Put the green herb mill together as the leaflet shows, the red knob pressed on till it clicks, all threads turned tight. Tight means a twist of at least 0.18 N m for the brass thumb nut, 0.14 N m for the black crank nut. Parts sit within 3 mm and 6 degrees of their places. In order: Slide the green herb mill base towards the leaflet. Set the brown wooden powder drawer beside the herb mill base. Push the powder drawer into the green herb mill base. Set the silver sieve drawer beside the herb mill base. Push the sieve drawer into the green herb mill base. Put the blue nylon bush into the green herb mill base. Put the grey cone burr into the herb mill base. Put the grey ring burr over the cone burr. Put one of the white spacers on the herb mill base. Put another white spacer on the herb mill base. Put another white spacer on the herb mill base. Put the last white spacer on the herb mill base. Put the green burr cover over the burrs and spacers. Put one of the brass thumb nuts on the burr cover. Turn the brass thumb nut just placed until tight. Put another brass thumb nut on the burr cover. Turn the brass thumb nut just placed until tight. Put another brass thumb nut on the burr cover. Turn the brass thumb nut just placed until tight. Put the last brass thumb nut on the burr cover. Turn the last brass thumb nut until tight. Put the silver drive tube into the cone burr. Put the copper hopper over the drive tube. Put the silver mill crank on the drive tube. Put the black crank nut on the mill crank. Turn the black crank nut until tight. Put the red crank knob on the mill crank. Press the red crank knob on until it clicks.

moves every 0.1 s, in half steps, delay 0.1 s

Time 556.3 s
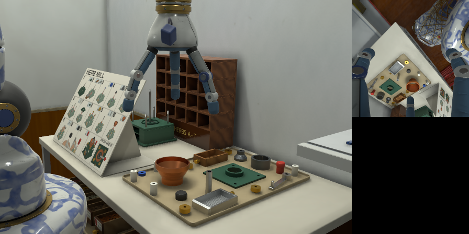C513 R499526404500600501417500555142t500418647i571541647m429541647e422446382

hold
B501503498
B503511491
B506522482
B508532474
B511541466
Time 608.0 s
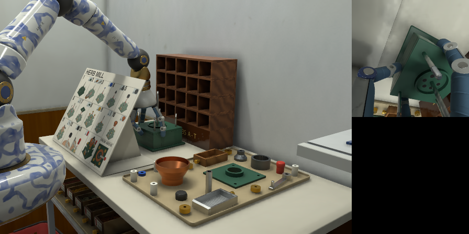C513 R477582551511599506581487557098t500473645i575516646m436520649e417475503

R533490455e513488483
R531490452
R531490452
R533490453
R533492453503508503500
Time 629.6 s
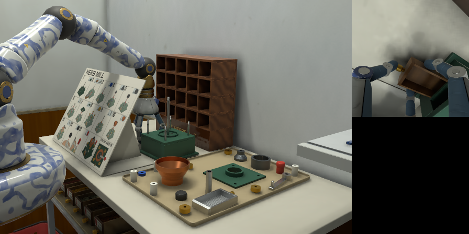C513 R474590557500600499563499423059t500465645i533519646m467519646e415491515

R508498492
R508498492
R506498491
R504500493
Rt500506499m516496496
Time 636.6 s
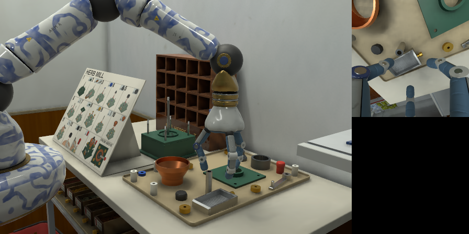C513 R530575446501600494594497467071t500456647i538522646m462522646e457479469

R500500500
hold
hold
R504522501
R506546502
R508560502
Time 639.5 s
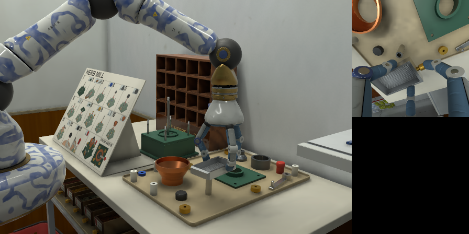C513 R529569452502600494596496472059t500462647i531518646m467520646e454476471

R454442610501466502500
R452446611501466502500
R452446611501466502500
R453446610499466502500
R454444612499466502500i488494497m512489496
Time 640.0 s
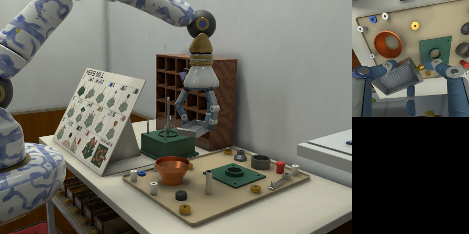C513 R517553480503600495600497502059t500462647i531518646m466520646e438465477

R454446612502466501500
R454446612502466501500e464492519
R453450610502466501500e469498523
R450454613501466502500
R447464616501466502500
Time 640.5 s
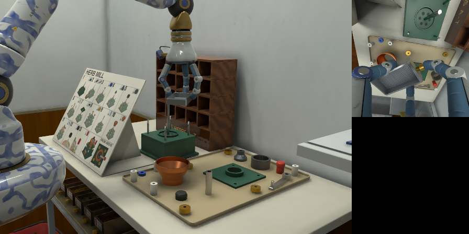C513 R504539509504600497595497533059t500462647i531518646m466519646e427462482

R445478616500466500500
R442492617500466500500
R440506617500466500500i490493497m513490496
R440530610502466501500
R441552600502464501500
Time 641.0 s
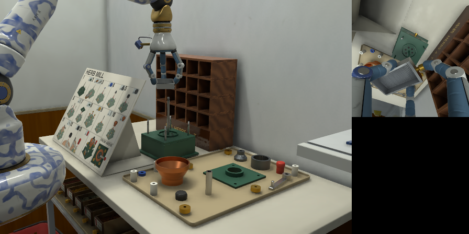C513 R489534539505600497580498560059t500462647i531518646m466519646e423466490

R446578579502462499500
R452600558501460498500t500512497i493495498m513489496
R456616542500462500500e485526533
R461620531500466500500e489530532
R469612523501470498500i494497499m512487496e495528528
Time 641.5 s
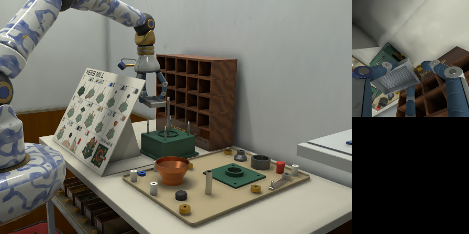C513 R475556559506600499556497583057t500462646i528516645m466520646e420473500

R473596516502474499500e498526522
R480572511502480501500
R488552507500486500500
R493530502
R496516501500496500500i496497498m512488496
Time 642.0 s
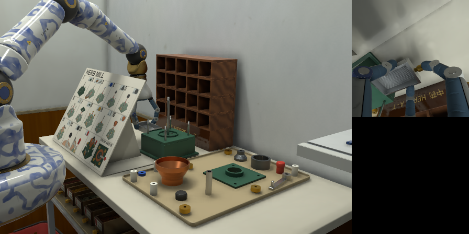C513 R469579563506600501537497593057t500462646i528516646m466520646e419480506

hold
R500500500
hold
hold
R502500499499502498500t499511497i497497500m512487496
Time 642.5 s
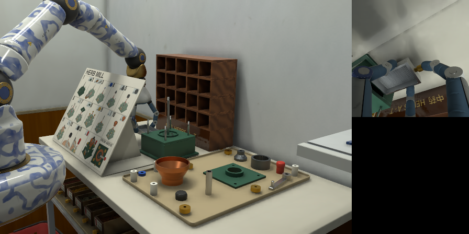C513 R468581563506600501535497594057t500462646i528516645m466520646e419481506

R505502497493502496500
R505502495491502496500
R506502491
R507502489
R507500489
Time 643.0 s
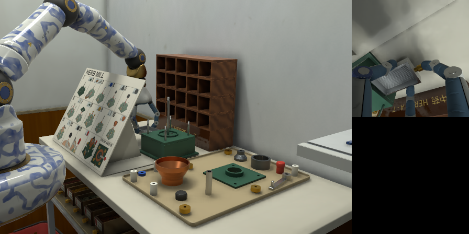C513 R470582562509600497536500593057t500462646i529516646m466520646e419482508

R509500488
R501498498
Ri495497498m509485496
R502500501
hold
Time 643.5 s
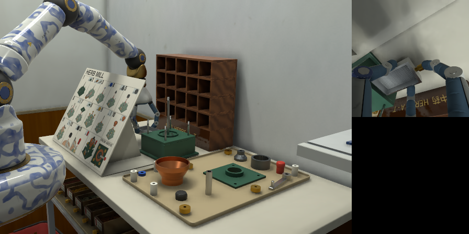C513 R470582562509600497536500593057t500463646i529517646m467520646e419482508

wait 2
R500498500
R494498507
R490498514
R490498514
hold
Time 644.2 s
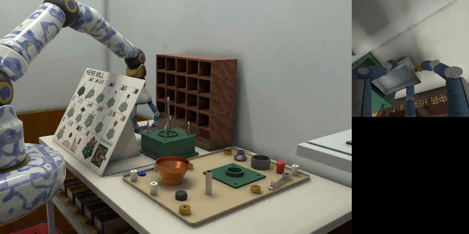C513 R469582563509600496536500593057t500462646i528516645m466519646e418483508

R498500499
hold
hold
R503498497
R506498491499500502500
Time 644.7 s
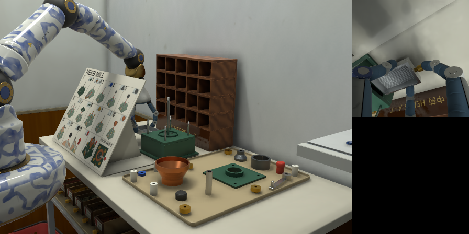C513 R468582564509600497536500593057t500462646i528516645m466519646e418483509

R509500490499500504500
R508500492
R508500492
R507498489
R507498489i497498500m511487496
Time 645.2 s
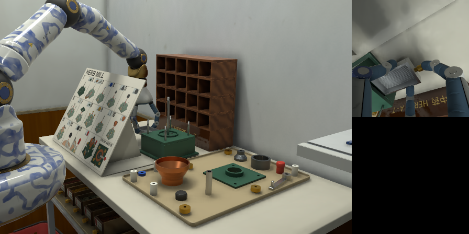C513 R470582562507600496536501593057t500462646i528516645m466519646e420483508

R507500489
R509500490
R507498489
R507498489498500499500
R507500489
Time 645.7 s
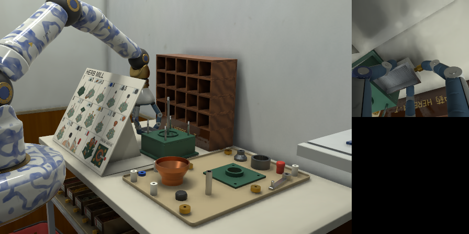C513 R472582559507600496536501593057t500462646i528516646m466519646e421482507

R509500490
R507498489
R507498489
R507498489
R509498490
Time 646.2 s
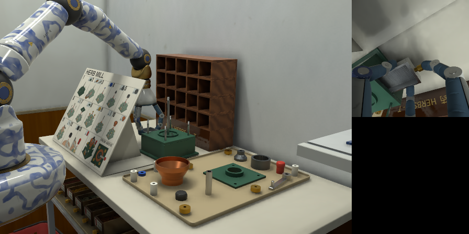C513 R474582557507600496536502593057t500462646i529516646m466519646e422481506

R506498491
R506500491i498497499
R507500489
R506498491
hold
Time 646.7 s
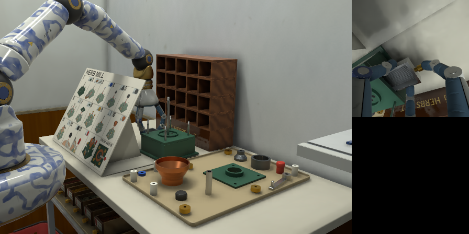C513 R476582554507600496536501593057t500462646i529516646m466519646e423480505

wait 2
Rt500506499i499499500m506493498
Rt500501500i500500501m501500500
Rt500499500i501501500m499500500
R500500500t500499500i501501500m499500500
Rt500498500i502501500m498500500
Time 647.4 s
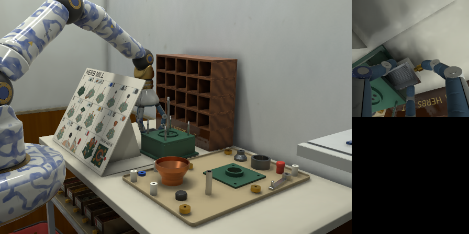C513 R476582554507600496536502593060t500460647i530516646m465521647e423480505

Rt500497500i503501500m498501500
Rt500493500i509505500m494503500
Rt500495500i509505500m495503500
Ri506505500m498501500
hold
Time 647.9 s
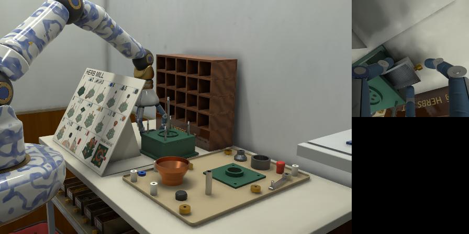C513 R476582554507600495536502593073t500454647i537520646m460523647e423480505

R500500500503500505500i501501500
R499500504507500512500
R493500511509500513500
R482502522
R469502539
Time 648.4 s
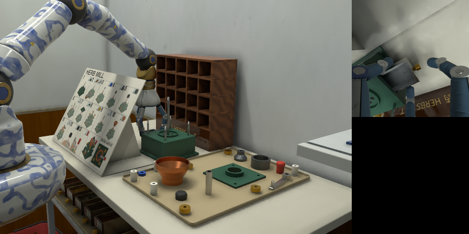C513 R476582555501600499536500593075t500454647i539523646m460523647e426480503

R459504555
R471504563498492499500
R498504564495476497500
R518504548493468496500
R527504524495474497500
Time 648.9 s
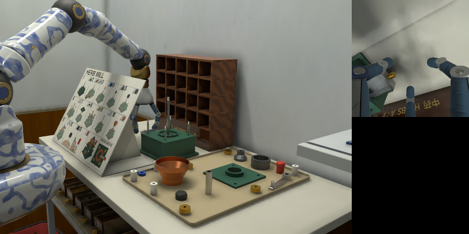C513 R469583569501600498529502596075t500454647i539522646m460523647e424488510

R528502497497486497500
R529500477
R530500464
R532498457
R532498459
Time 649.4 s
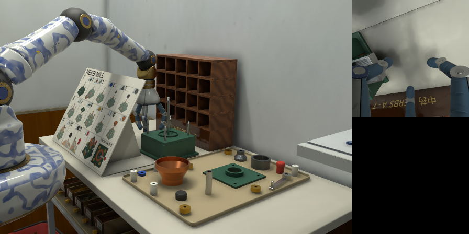C513 R476584568504600495517504598075t500454647i539523646m460523647e428492510

R526500463
R519500474
hold
R503500497500500500500
hold
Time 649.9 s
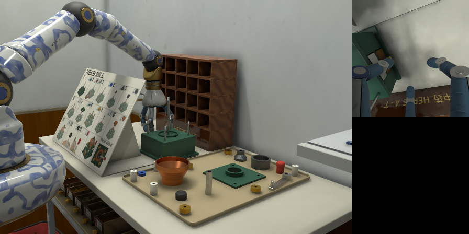C513 R482584560504600495517504598074t500455647i539523646m460523647e431488507

hold
R497496503t500505500i495497500m505497500
R494490507500498500500t500511500i490495500m510494500
R494466507499494502500t500512500i490494500m510494500
R498440501501490502500t500512500i490494500m510494500e490478489
R503412495501486502500t500512500i490494500m511494500
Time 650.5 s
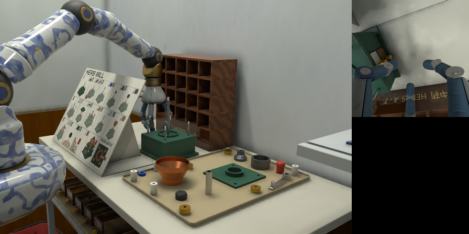C513 R481579561503600496515504599053t500466647i530518646m469518647e430488506

R505394487501482502500t500511500i490494500m511494500
R510384476503478503500t500505498i494497498m506496498
R513386466503478505500t500518492i478487488m522487488
R516392457501478504500t500501500i497499500m502499500
R517406453501482502500t500508497i489494495m511494495
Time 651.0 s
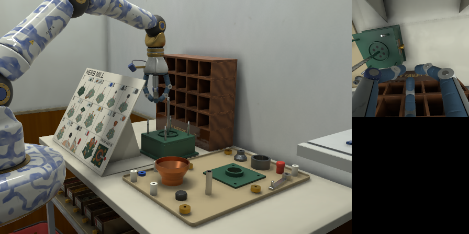C513 R483551556501600499497501600011t500486642i511506641m489506641e429476498

R516426457501486502500t500493504i508505505m492505505
R511446468501488502500i507504504
R507470483
R502490494
hold
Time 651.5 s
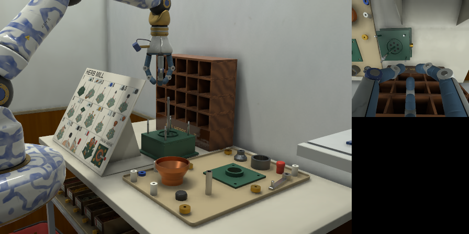C513 R486536548500600501486499599025t500480646i518510646m483510646e429469489

hold
hold
B500499500
B500493501
B500480501
B501466500
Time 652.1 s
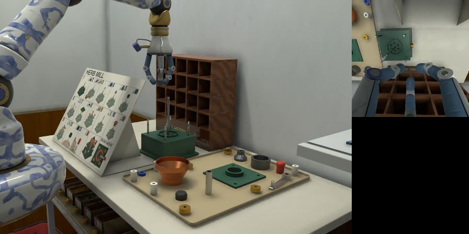C513 R487537547500600500486500599026t500479646i518511646m482510646e430469489

B501455500
B501448500
B501446501
B502450501
B501457501
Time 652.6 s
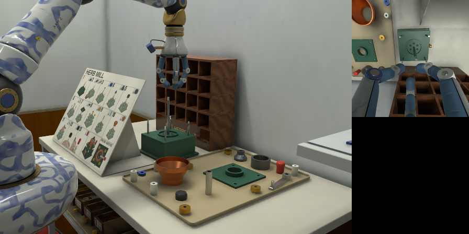C513 R500537529500600500486500599026t500479646i518511646m482510646e443469471

B501468500
B500482500
hold
hold
hold
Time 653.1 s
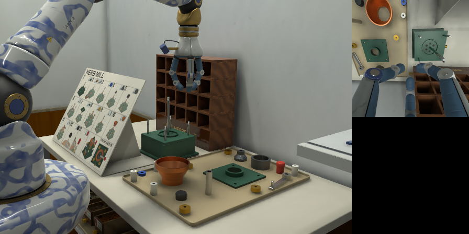C513 R509537518500600500486500599026t500479647i518511646m482510646e452469459

hold
hold
hold
R505508472502496501500
R509518442502494501500
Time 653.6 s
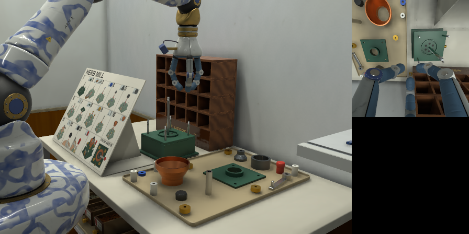C513 R508537518500600500486500599026t500479647i518511646m482510646e452469460

R504528414503490503500
R491538402503486503500
R467546398503486503500
R445548403503486503500
R426550412503486503500
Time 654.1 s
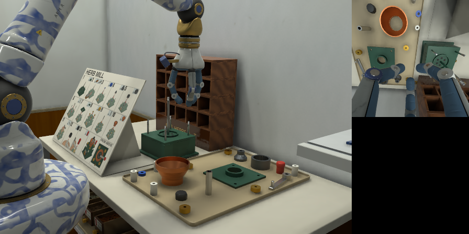C513 R507545497498600504477496597026t500479647i518511646m482510646e448459446

R415554421503486503500
R413566439501486504500
R420576458501488504500
R436582483
R453576504
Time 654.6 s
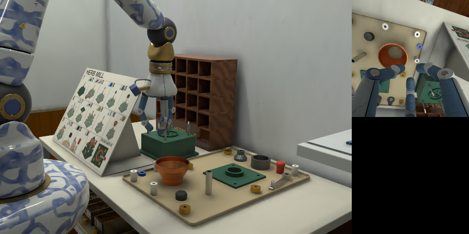C513 R487561479496600507465492593026t500479647i518511646m482510646e438451434

R472560513
R482540512
R490522508
R495512505
hold
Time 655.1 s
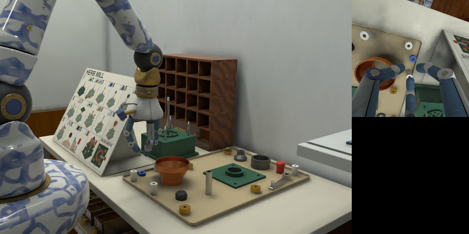C513 R479575481495600506465492593026t500479647i518511646m482511646e441454439

R500502500
hold
hold
R497510503499502498500t500505500i496497500m503498500
R494520507497506497500
R494526509497508497500t500505500i496497500m504498500
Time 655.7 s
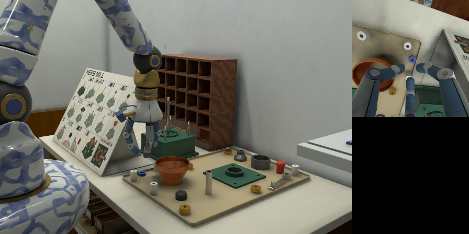C513 R479577481496600506465493594024t500480647i518510647m482510646e441454440

R496526507497508497500t500505500i496498500m504498500
R494526507497508497500t500505500i496498500m504498500
R494528507497506497500t500505500i495498500m504498500
R497534505498504499500t500503500i496498500m504498500
R499536502t500503499i496498498m503498499e511518528
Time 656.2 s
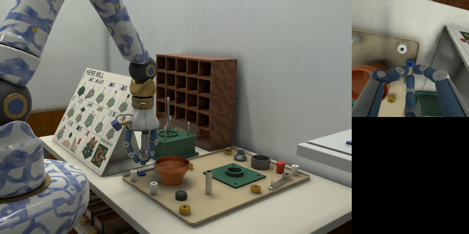C513 R477584483498600503472497596009t500489647i511507647m488507646e443457446

R500524500t500511494i486492491m513492492
Rt500502499i497498499m502499499
R500500500t500497501i502501502m499501502
R500500500
hold
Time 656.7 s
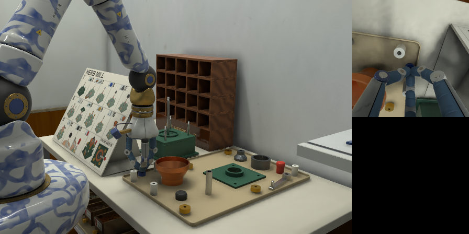C513 R477589484498600503472497596002t500492646i507505646m492505646e444460450

R500504500
R500508500
R500512500
R500512500
R500498500t500500501
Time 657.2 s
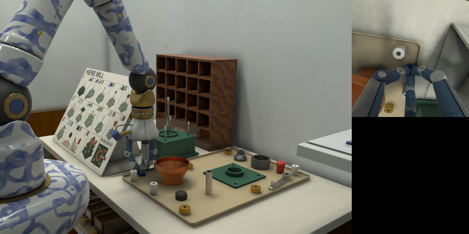C513 R477590484498600503472497596003t500490646i508505646m492505646e445460451

R500498500
hold
hold
Rt500499500
hold
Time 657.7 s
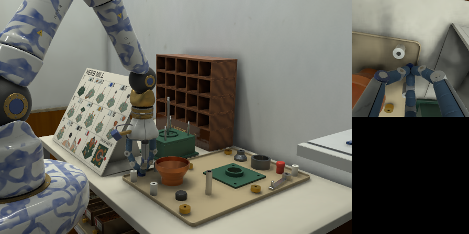C513 R477590484498600503472497596003t500491647i508505647m492505647e445460451

hold
R501502498
R501502496
R500502492t500499501
R502502486m499500500
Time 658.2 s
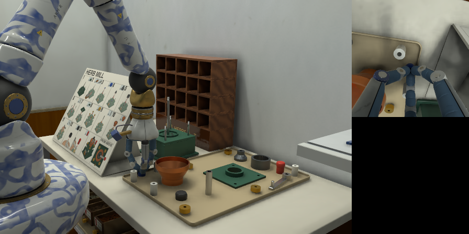C513 R477590483498600503472497596003t500491646i508505646m492505646e445460451

R503502480
R506502479t500498501
R504502478t500497501
R503502482t500499500m499500501
R503502488t500501500i501500501
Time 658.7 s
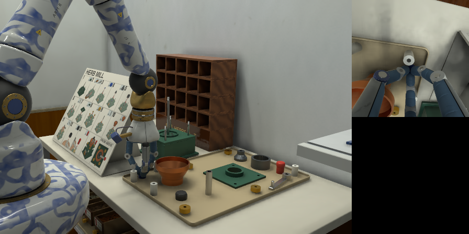C513 R478590478498600503472497596004t500489647i508505646m492505646e446459448

Ri502500501
hold
Rm498500501
R498500499t500496500i506503501m494502501
R498498499t500490500i512506501m488506501
R500496500t500490499i514508500m486508500
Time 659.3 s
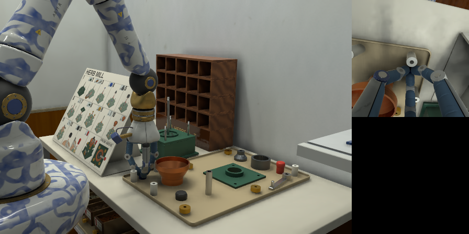C513 R478590478498600503473497596008t500488647i511506647m490505646e446459448

R499494502i508505500m491505500
R499494502t500497500i502501500m498502500
R499496502i498499500m502500500
R501496502
R499496502
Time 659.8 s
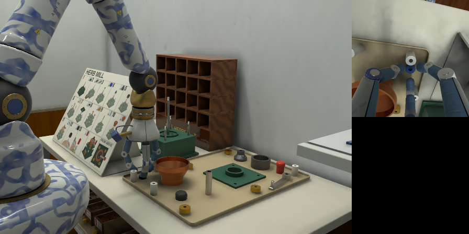C513 R478589478498600503472497596027t500479647i519511647m481511647e445458447

R499496502
hold
hold
R500506500498502499500t500498500i501501500m499500500
R500514500497504497500i502501500m498501500
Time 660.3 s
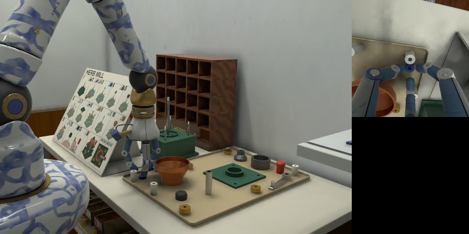C513 R478588478498600502473497596026t500479647i518510647m482511646e445458447

R500516500497506497500
R500514500
R500510500498504499500
R500508500
hold
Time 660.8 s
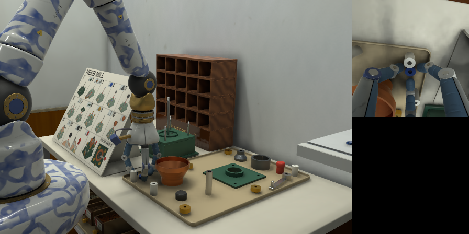C513 R478592478500600500477500597030t500477647i520511647m480512646e445460450

hold
Rt500505500i496498500m504498500
hold
Rt500505500i496498500m504498500
Rt500505500i496498500m504498500
Rt500505500i496498500m504498500
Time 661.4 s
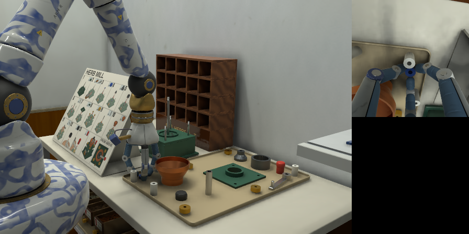C513 R478592478500600500477500597022t500482647i517509646m483510646e445460451

Rt500503500i496498500m504497500
Rt500502498i497498498m503498498
Rt500504498i494497497m505497497
R502488501t500505498
R502458501i495497498
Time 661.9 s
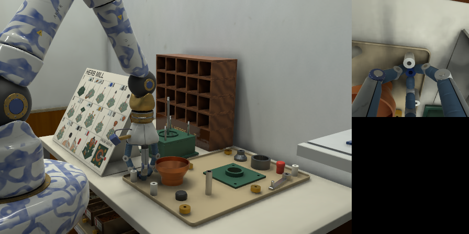C513 R478592478500600500477500597018t500484647i515508646m485509646e445460451

R515430512500498500500t500504498
R537412531500492500500
R557408548498488499500
R569410558500486500500
R572412565500484500500
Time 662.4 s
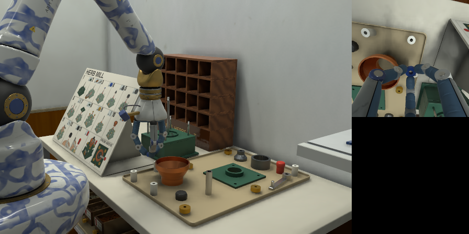C513 R485575484500600500472500596017t500484646i515509647m485509646e441456445

R568412570500484500500
R553414580500484500500
R531418593500482500500e512526540
R509426604501480498500
R492434614501482498500
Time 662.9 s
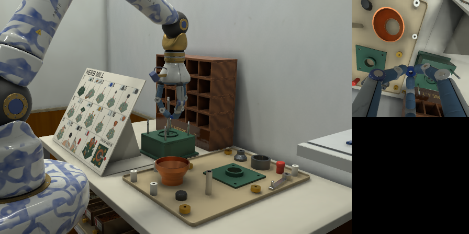C513 R499552503500600500458500591017t500484646i515509647m485509646e445460450

R481446611500484500500
R476460603502486501500
R478480581502488501500
R484502552
R491516525500496500500
